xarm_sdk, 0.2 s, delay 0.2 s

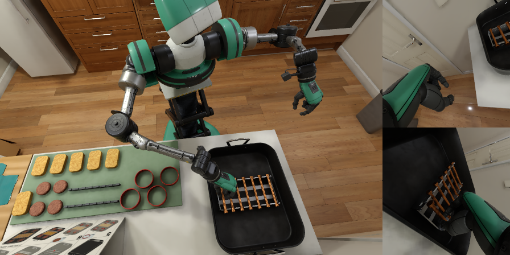R 638 -78 74, 42 -22 -88, 27 96 -11, 0, tips 15 35 125, 16 56 126, 7 45 64, -10 41 58, -22 41 53. L 467 350 202, 0 0 -100, -98 -18 0, 10, tips 15 -29 124, 15 -64 125, 7 -44 74, -10 -40 66, -21 -39 59. Base. Camera 731 -235 846, -48 17 -86, 37 93 -2
right.set_servo_cartesian([638.1, -78.5, 73.8, -173.0, 27.3, 167.4])
right.set_gripper_position(1)
right.move_thumb(15.0, 35.1, 124.5)
right.move_index(16.0, 55.5, 126.2)
right.move_middle(6.6, 45.0, 64.2)
right.move_ring(-10.3, 41.5, 57.9)
right.move_little(-21.7, 41.4, 52.7)
left.set_servo_cartesian([466.9, 349.9, 202.0, -179.9, 0.1, -79.8])
left.set_gripper_position(90)
left.move_thumb(14.9, -28.7, 123.8)
left.move_index(15.1, -64.3, 125.1)
left.move_middle(6.5, -43.5, 73.8)
left.move_ring(-10.0, -40.2, 65.8)
left.move_little(-21.3, -39.0, 59.3)
base.move(0.0, 0.0, 0.0)

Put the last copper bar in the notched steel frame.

right.set_servo_cartesian([637.1, -78.4, 67.3, -173.3, 27.4, 167.4])
right.set_gripper_position(0)
right.move_thumb(15.6, 43.1, 122.1)
right.move_index(16.9, 47.0, 123.5)
right.move_middle(6.6, 44.9, 64.0)
right.move_ring(-10.5, 41.6, 57.8)
right.move_little(-21.1, 40.6, 53.3)
left.set_servo_cartesian([466.5, 349.8, 202.3, -179.9, 0.1, -79.8])
left.set_gripper_position(92)
left.move_thumb(14.8, -28.6, 123.8)
left.move_index(15.5, -63.5, 125.1)
left.move_middle(6.4, -43.2, 73.4)
left.move_ring(-10.1, -40.4, 65.7)
left.move_little(-21.0, -39.0, 59.3)
base.move(0.1, 0.0, 0.0)
